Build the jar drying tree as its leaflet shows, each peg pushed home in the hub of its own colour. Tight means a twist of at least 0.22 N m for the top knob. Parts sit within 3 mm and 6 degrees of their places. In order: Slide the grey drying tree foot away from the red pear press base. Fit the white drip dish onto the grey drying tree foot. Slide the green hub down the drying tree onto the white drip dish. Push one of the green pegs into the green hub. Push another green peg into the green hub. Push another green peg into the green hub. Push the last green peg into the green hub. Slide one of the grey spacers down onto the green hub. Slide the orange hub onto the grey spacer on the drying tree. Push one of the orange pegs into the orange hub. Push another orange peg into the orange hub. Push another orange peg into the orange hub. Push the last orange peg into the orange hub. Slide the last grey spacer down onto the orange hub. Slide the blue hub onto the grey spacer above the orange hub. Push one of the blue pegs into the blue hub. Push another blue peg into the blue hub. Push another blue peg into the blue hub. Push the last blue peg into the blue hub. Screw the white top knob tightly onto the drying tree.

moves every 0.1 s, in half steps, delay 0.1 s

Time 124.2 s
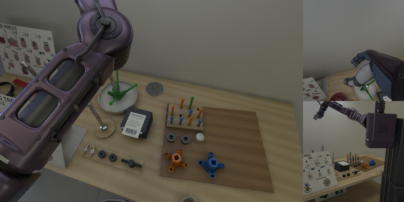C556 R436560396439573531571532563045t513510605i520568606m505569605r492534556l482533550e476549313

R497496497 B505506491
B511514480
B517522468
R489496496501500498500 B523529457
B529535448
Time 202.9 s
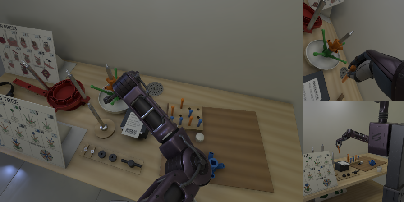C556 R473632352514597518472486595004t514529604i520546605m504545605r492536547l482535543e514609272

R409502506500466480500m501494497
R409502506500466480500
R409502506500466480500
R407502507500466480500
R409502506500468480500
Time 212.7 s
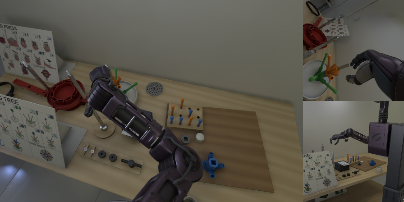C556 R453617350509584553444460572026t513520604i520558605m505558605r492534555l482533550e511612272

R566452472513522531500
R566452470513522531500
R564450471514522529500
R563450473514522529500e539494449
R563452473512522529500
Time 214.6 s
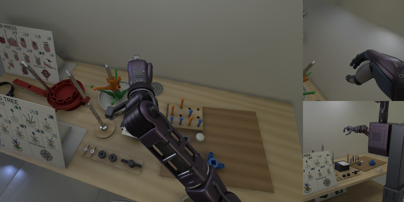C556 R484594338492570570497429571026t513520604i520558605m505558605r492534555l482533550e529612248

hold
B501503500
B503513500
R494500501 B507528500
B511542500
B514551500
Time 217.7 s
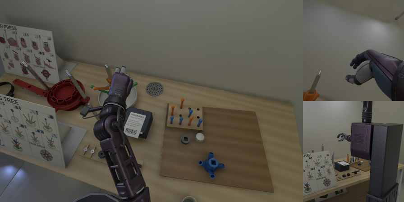C556 R468610346488555583539426555026t513520604i520558605m505558605r492534555l482533550e483631238

R564548486512524529500
R564550486512522529500
R564548488514522529500
R564548488514522529500
R563546489512522529500
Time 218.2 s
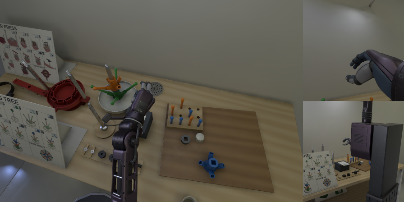C556 R486622342492541591566434536026t513520604i520558605m505558605r492534555l482533550e466643232

R563546489512522529500
R564548488513524531500
R564548488512524529500
R563546489514522529500
R563546489514522529500
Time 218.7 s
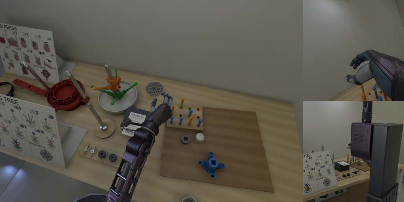C556 R503634339501530595587452514026t513520604i520558605m505558605r492534555l482533550e453649236

R563546489512522529500
R564546488512522529500
R563546489512522529500
R563546489512522529500
R563544489512522529500
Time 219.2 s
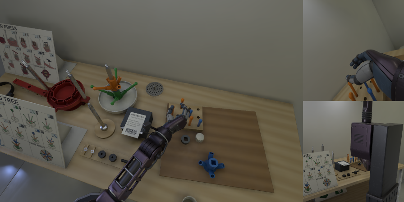C556 R520646336512519597597476493026t513520604i520558605m505558605r492534555l482533550e448649246

R560540488512522528500
R546532491509518522500
R530522494507512517500
R516510496
R506502498
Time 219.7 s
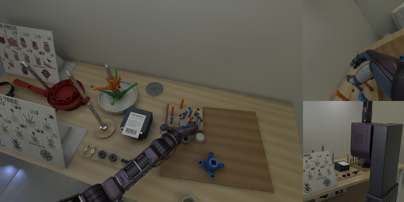C556 R534655334524514596597499476026t513520604i520558605m505558605r492534555l482533550e449646256

hold
hold
hold
R500514500500502500500
R500532500
R500546500
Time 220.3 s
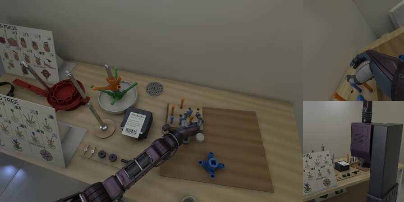C556 R535657334525514596597500475026t513520604i520558605m505558605r492534555l482533550e449646257

R499548498
R499540498
R497528499
R497514499
hold
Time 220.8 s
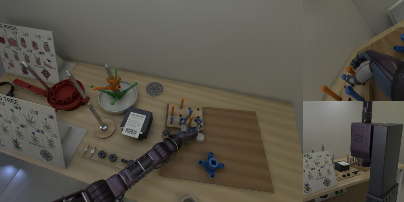C556 R535667334525514596597500474026t513520604i520558605m505558605r492534555l482533550e451645258

hold
Rt500505500i500496500m500496500
hold
Rm500496500
Rt500504500i500496500m500496500
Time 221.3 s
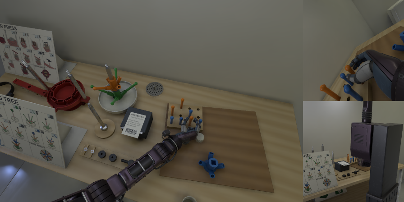C556 R535668334525514596597500474019t513524604i520555605m505555605r492534555l482533550e452645258

Rt500503500i500496500m500496500
Rt500504500m500496500
Rt500504500i500496500m500495500
Rt500504500i500496500
Rt500499500i500497500m500499500
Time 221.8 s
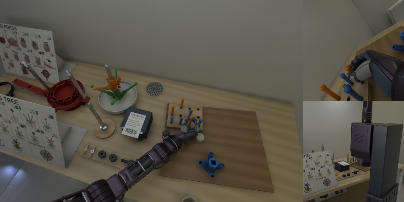C556 R535668334525514596597500474010t513527605i520551605m505550605r492534555l482533550e452645258

Rt500505498i500499499m500499499
Rt501510497i499498499m500497498r500500498l500500498
Rt501514495i499497498m500495497l501500498
Rt501512496i499495498r500500497
Rl501501498
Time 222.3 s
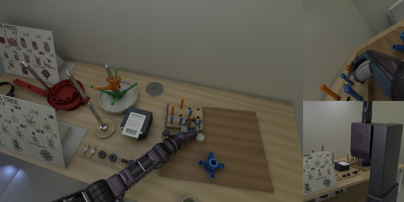C556 R535668334525514596597500474008t513529604i519550605m505550605r492534554l482533548e452645258

Rt501510497r500500498
Rm499494498r500500498l500500498
Rr500500498l500500498
hold
R500486500r500500498l500500498
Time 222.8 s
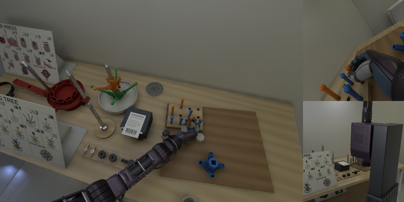C556 R535668334525514596597500474008t513529604i520550605m505549605r492534551l482534545e452645258

R500464500
R504444500501496508500
R514430498502492519500r500501498l500501499e528502469
R523432499503490527500e555494460
R526448500505488533500
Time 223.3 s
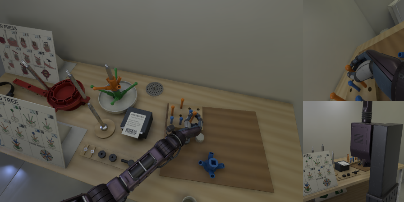C556 R538656334521515597597509478008t513529604i520550605m505549605r492534548l482534543e453646255

R528458499504488535500
R528462499504486535500
R528462499503486533500t500511497r499501499l500501500
R529460501501486534500
R530460500502486536500
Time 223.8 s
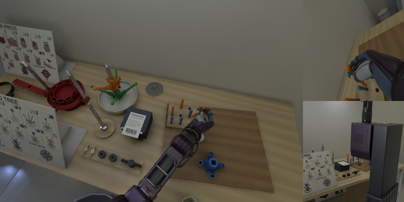C556 R545646334505515599592539489008t513529604i520550605m505549605r492535547l482535543e471639247

R530460500504486535500
R528462499503488533500
R526462500503488533500
R523466499502488530500
R517474499503492523500
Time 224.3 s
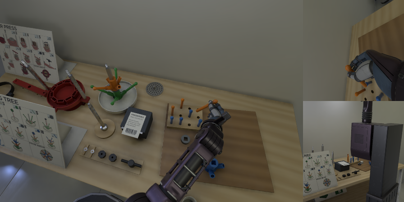C556 R552637334490512599576565500008t513529604i520550605m505549605r491536547l482535543e486626247

R509484501501496513500
R502492499500498504500
hold
hold
R497498499500500500500
hold
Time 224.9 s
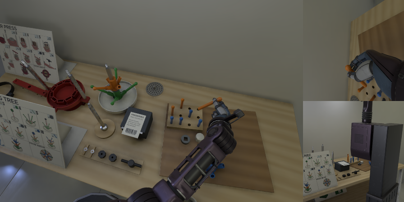C556 R554634334486510598570571503008t513529604i520550605m505549605r491536547l482535543e489621249

B498498506
B496495516
B493490527
B490486538
B487483549
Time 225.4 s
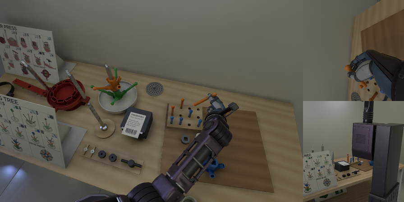C556 R550634341480510597570571507008t513529604i520550605m505549605r491536547l482535543e490621252

B485480557
R496498499 B484477565
B483474572
B481473576
B480472578
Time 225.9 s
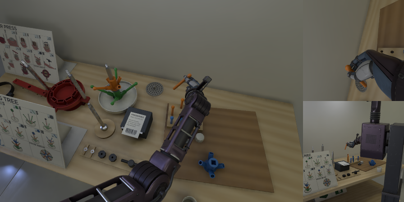C556 R528634367458510590567571523008t513529604i520550605m505549605r491536547l482535543e491621265

B480471581
B481471580
B481473577
B482474573
B483476567
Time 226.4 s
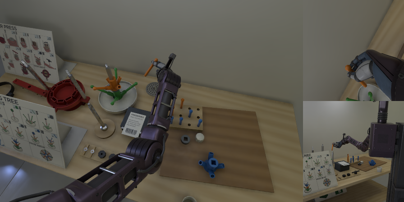C556 R494634391434510574557571541008t513529604i520550605m505549605r491536547l482535543e488621283

B485479559
B487482552
B489485543
B492489532
B495493521
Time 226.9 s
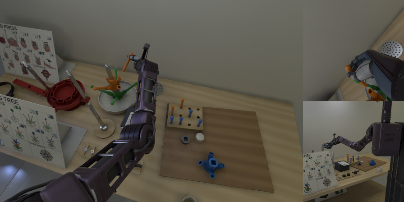C556 R468634402421510560548571551008t513529604i520550605m505549605r491536547l482535543e483621295

B498497509
hold
hold
hold
hold
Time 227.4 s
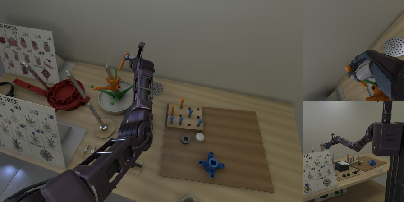C556 R464634403419510558547571553008t513529604i520550605m505549605r491536547l482535543e481621297

R509506493499498497500
R514514487498498495500
R506520481
R493520482
R490512487
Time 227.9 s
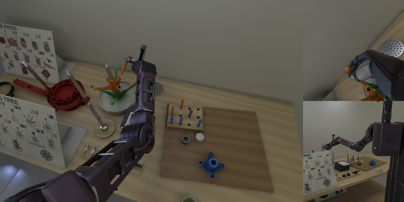C556 R466637400419512557548571552008t513529604i520550605m505549605r491536547l482535543e483622295

hold
hold
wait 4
R496498498
hold
hold
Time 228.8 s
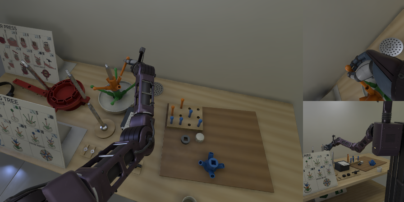C556 R465638399419512557548570552008t513529604i520550605m505549605r491536547l482535543e482624294

hold
R497500497
R496502494
R492506492
R492508492
R492508492
R493508491
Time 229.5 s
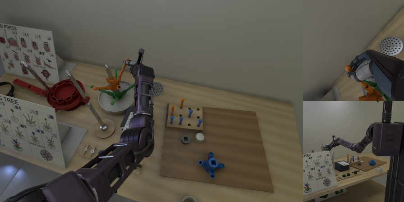C556 R464640399419512557548571552008t513529604i520550605m505549605r491536547l482535543e482625293

R493506491
R493506491
R492506492
R492508492
R492508492
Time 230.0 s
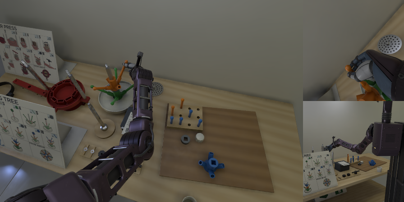C556 R463642397419512557548570552008t513529604i520550605m505549605r491536547l482535543e482627291

R493508491
R493506491
R492506492
R492506492m500493497r500501500
R492508492
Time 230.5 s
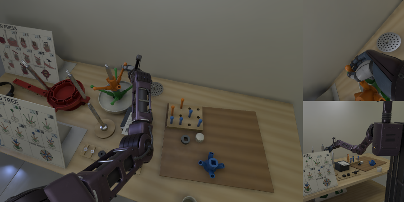C556 R461644395419512557548571552008t513529604i520550605m505549605r491536547l482535543e481629290

R493508491
hold
R498498499
hold
Rt498510496i499496499
